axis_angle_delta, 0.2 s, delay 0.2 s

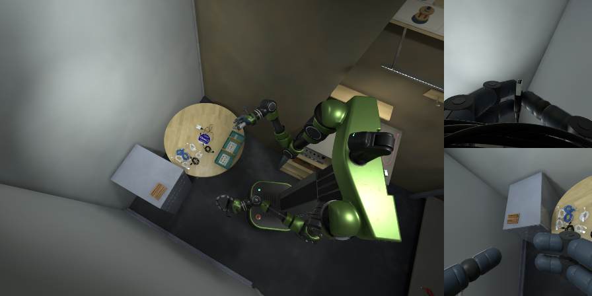R 494 -298 796, 79 21 -57, -16 -84 -53, 30, tips 0 -24 129, 12 23 131, -12 23 131. L 545 131 614, 98 -19 7, 21 94 -26, 1, tips 0 11 144, 12 -8 146, -12 -8 146. Base. Camera 517 309 1984, 3 -36 -93, -99 -10 1

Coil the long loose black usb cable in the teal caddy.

right position: -0.1 0.2 0.1; gripper: 3.0; thumb: 0.0 0.0 0.1; index: 0.0 0.0 0.0; middle: 0.0 -0.1 -0.1
left position: -0.1 0.1 0.0; rotation: -0.34 0.89 0.31 0.1; gripper: 0.0; thumb: 0.0 -1.4 -0.7; index: 0.0 1.1 -0.5; middle: 0.0 1.2 -0.6
base: 0.5 -0.5 -0.5
